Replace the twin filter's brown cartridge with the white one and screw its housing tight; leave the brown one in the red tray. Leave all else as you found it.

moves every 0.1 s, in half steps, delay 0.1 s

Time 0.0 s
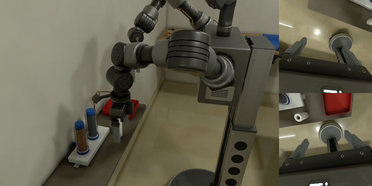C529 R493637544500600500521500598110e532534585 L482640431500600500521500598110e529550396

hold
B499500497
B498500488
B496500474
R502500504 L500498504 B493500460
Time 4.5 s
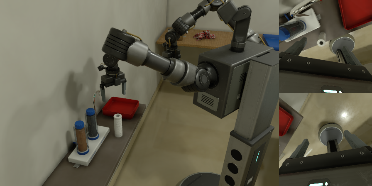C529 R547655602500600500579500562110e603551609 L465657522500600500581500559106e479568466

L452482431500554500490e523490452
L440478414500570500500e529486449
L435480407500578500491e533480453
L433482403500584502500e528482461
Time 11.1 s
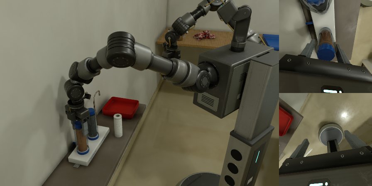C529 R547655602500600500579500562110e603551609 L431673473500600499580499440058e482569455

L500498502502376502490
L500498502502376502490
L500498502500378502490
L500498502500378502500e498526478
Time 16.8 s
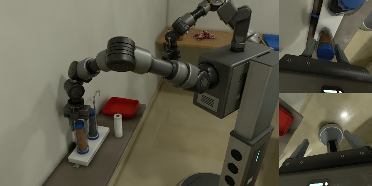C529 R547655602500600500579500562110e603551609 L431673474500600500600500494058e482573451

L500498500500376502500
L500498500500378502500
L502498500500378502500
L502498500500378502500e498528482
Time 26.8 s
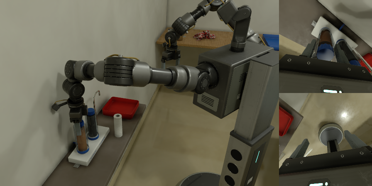C529 R547655602500600500579500562110e603551609 L431671473500600500512500599063e481583444

L502500500500620502500
L500498500500622502500
L500498500500622500500e504468520
L500498502500624500500
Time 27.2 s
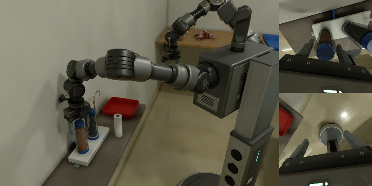C529 R547655602500600500579500562110e603551609 L431671473500600500581500558069e482577446

L500500502500622500500
L500500500500622500500
L500498498500622500500e505466529
L502500500500622500500
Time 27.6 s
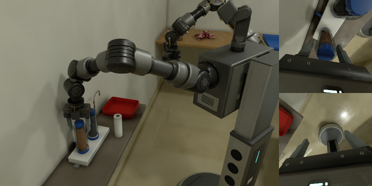C529 R547655602500600500579500562110e603551609 L431672473500600500598500479069e483572451

L500498500500608500460
L500498500500530500460
R500500500 L500498500500442500460
L500500500502390500460
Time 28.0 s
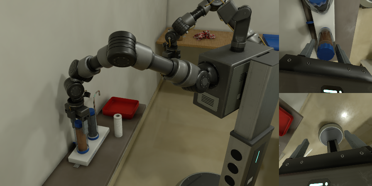C529 R547655602500600500579500562110e603551609 L431671473500600500584499446057e483569454

L500500500500378500490
L500500500500374502490
L500500500500376502490e496528476
L500500500500376500500
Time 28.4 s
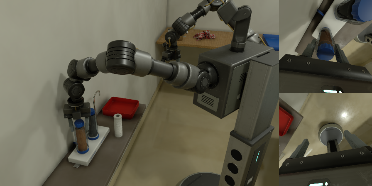C529 R547655602500600500579500562110e603551609 L431671473500600500594500535057e482575448

L502500500500376502500
L502500500500376502500
L502500500500378502500
L502500500500378502500e497526486
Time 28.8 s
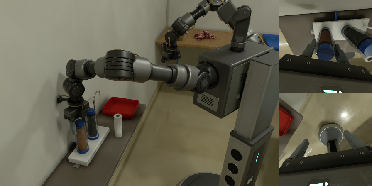C529 R546655602500600500579500562110e603551609 L431671473500600500546500589057e482580445

L502500500500394500512e500504498
L502502500500470500500
L502502500500556502500
L501502506500612500500
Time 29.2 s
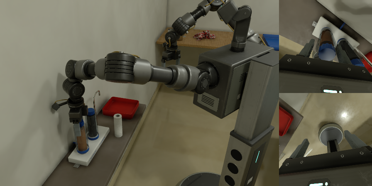C529 R547655602500600500578500562110e603551609 L431671473500600501502499600069e482582444

L500500502498622500500e504464524
L500498502500622500500
L500498500500622500500
L500498498500622500500
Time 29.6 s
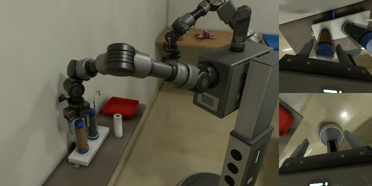C529 R547655602500600500579500562110e603551609 L431671474500600500582500558069e482575449

L500498498500622500500
L502500500500622500500e505468527
L502500502500622500500
L502498500500622500500
